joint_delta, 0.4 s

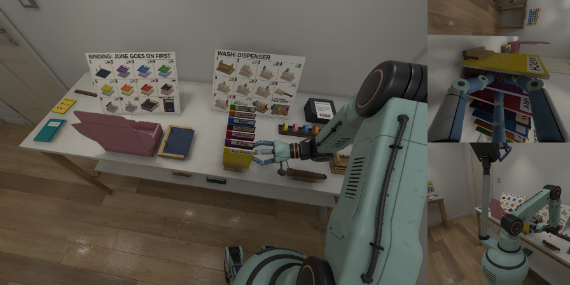R joints 23 49 113 -107 -76 41, 414 55 92, 15 93 -34, 54 21 81, 23, tips 0 -20 147, 17 10 147, -17 10 147. Torso joints 286. Base. Head 0 56. Camera 43 210 725, 56 0 -83, -1 -100 0

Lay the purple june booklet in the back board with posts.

R494502501507503498483t500509500i492495500m508495500 B500500500 E500500
